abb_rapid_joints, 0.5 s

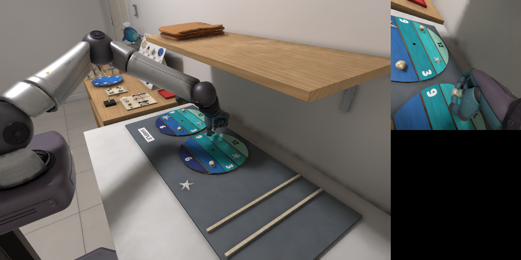R joints -40 74 -68 91 -66 -67 84, 635 63 32, 0 0 -100, 83 56 0, 7, tips 18 31 106, 18 61 108, 6 44 66, -10 42 59, -22 41 53. Torso joints 638. Base. Camera 224 -547 492, 41 75 -52, 86 -50 -4
MoveAbsJ [-39.9,74.2,-67.9,91.4,-65.9,-66.7,84.4], vmax, fine, tool0;
g_MoveTo 6.9;
Set_thumb [18.2,31.1,106.4];
Set_index [18.2,61.5,108.2];
Set_middle [6.4,44.4,65.7];
Set_ring [-9.8,41.9,58.8];
Set_little [-21.6,40.8,53.1];
Set_torso [638.1];
Set_base [0.0,0.0,0.0];

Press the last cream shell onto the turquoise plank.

MoveAbsJ [-39.0,75.7,-66.4,90.6,-64.8,-66.0,83.6], vmax, fine, tool0;
g_MoveTo 4.1;
Set_thumb [18.6,31.7,105.7];
Set_index [18.8,57.1,105.7];
Set_middle [6.4,44.3,65.5];
Set_ring [-9.9,42.1,58.6];
Set_little [-21.3,40.8,53.2];
